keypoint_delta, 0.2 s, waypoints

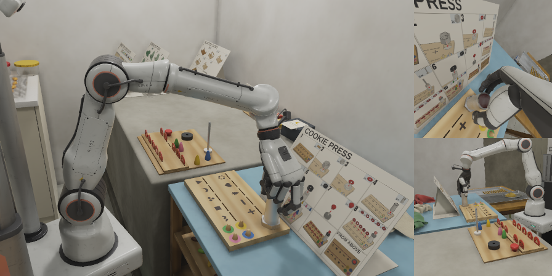R 235 580 809, -13 98 14, 60 19 -78, 58, tips 22 27 176, 34 106 178, 9 106 178, -14 57 94, -30 55 84. Base. Camera 1520, 2 44 90, 100 -6 0

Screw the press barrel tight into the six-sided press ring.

R502499506472500470519500508t500500500i500499500m500500500r500500500l501500500 B500500500
